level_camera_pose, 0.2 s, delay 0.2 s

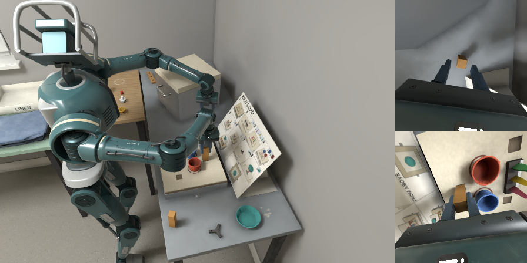R 38 915 843, 0 100 2, -97 1 -22, 25. L 55 915 1145, 4 98 22, 98 0 -17, 46. Base. Camera 1038, 0 69 73, 100 0 0
R510729461500600502403501478025 L514729536504598522598500483046 B500500500

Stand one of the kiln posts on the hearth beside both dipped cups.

R509731461500600502403501477000
